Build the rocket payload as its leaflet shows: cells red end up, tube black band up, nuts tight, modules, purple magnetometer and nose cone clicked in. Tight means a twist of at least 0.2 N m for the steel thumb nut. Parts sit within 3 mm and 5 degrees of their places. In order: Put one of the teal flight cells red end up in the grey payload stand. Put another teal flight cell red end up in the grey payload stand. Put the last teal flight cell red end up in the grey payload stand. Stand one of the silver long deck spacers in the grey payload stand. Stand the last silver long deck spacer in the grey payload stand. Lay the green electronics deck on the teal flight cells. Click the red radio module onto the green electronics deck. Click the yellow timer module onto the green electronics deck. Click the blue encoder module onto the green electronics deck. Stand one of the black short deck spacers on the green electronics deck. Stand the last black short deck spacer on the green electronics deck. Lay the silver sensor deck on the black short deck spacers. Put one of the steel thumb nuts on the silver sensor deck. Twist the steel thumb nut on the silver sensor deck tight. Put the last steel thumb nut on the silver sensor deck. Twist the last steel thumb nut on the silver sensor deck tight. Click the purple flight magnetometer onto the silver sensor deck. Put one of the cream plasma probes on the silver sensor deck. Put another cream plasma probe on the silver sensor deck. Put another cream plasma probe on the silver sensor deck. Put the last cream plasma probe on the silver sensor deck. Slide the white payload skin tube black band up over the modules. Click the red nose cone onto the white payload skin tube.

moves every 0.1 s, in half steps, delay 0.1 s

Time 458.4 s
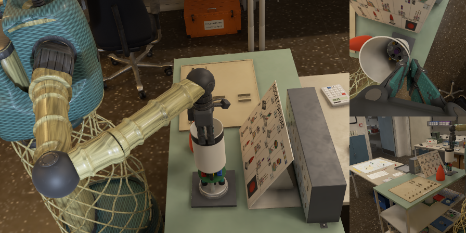C541 R497748503500600500495500400007e405691425

R500496503
hold
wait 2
R498500501
hold
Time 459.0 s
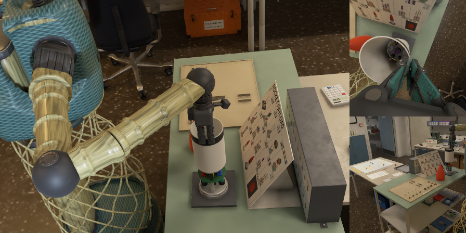C541 R497748503500600500495500400007e405691425

R500504503
R500506503
R498508504
R497508502
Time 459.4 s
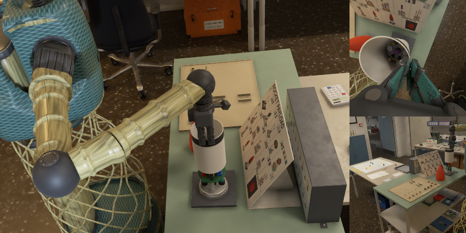C541 R498750503500600500495500400007e406691425

R498508501
R500510503
R500510503
R498508501
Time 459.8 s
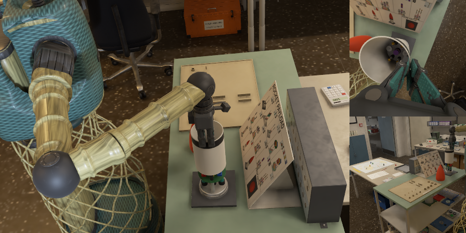C541 R498753503500600500495500400007e406691425

R498508501
R498510501
R500508503
R500508503
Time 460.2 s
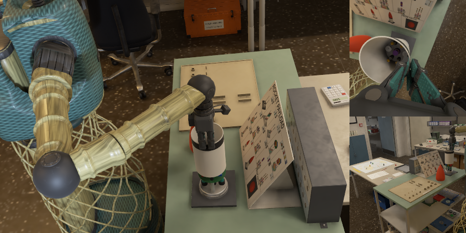C541 R497755503500600500495500400007e406691425

R500508503
R498508501
R498508501
R498508501
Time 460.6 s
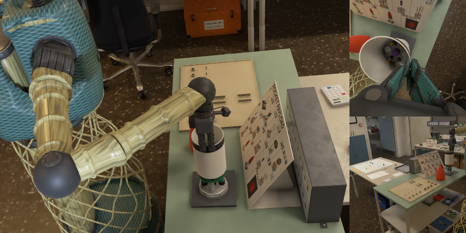C541 R497758503500600500495500400007e406692425

R500508503
R500510503
R498510501
R498510501
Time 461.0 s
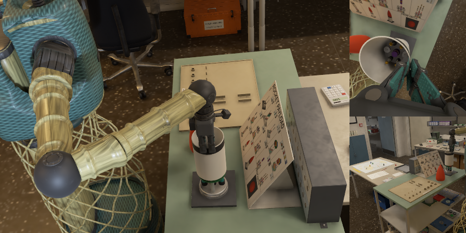C541 R497760503500600500495500400007e406692425

R498508501
R500508503
R500508503
R500508503
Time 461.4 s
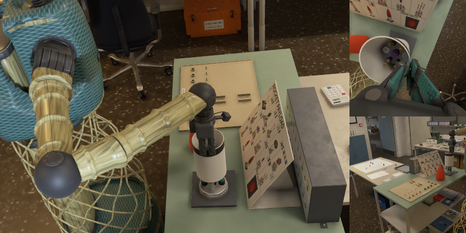C541 R497763503500600500495500400007e407691425

R498508501
R498508501
R498506501
hold
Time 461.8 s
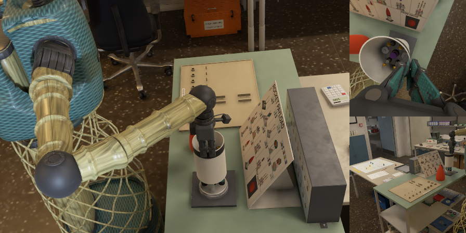C541 R497765503500600500495500400007e407692425

hold
hold
R500506503
R500518503
R501530502
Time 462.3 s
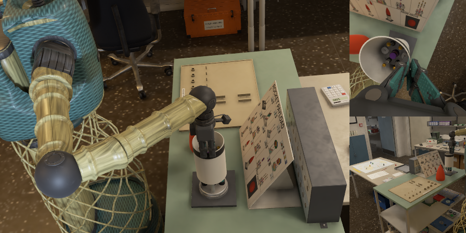C541 R497766503500600500495500400007e407691426

R500536500
R498538501
R497538502
R500532503
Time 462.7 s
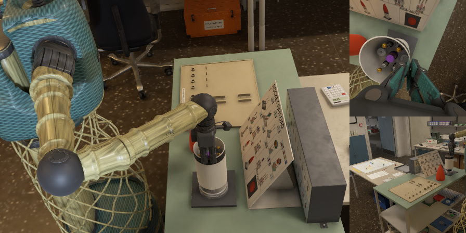C541 R498775503500600500495500400007e409690426

R498522501
R498508501
R498500501
hold
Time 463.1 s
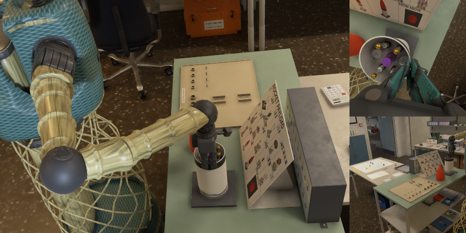C541 R498779503500600500495500400007e410689427

hold
R500498503
R500500503
R500502503
R500504503
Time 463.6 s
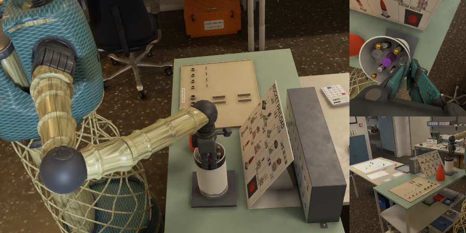C541 R498780503500600500495500400007e411689427

R498506501
R498508501
R498508501
R500508503
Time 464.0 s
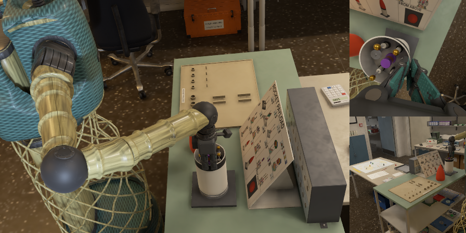C541 R498782503500600500495500400007e411689427

R500508503
R498508501
R498504501
hold
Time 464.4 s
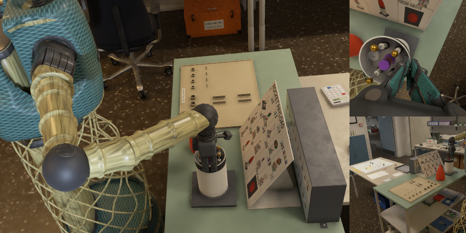C541 R498784503500600501495501400007e412688427

hold
R500500503500502500511
R498498501
R498498501500500500500
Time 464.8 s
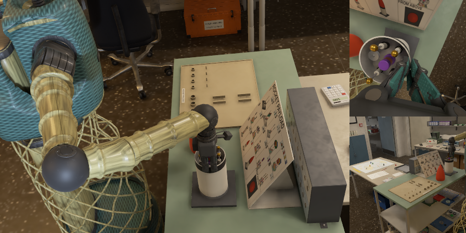C541 R498784503500600501495501400019e412688427

hold
hold
hold
hold
R498486501
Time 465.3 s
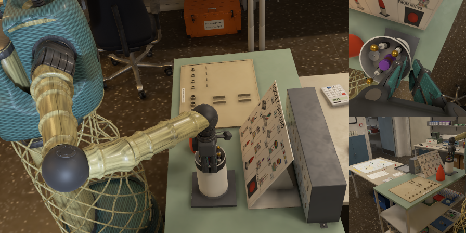C541 R498784503500600501495501400019e412688427

R498470501
R500454503
R500448503
R501456502
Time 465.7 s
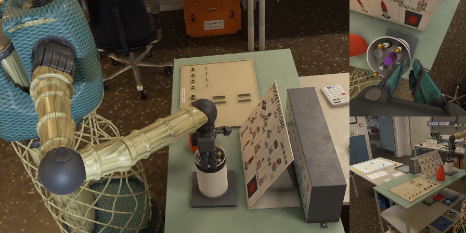C541 R497775503500600501495501400019e409690426

R501470502
R500484500
R500490500
hold
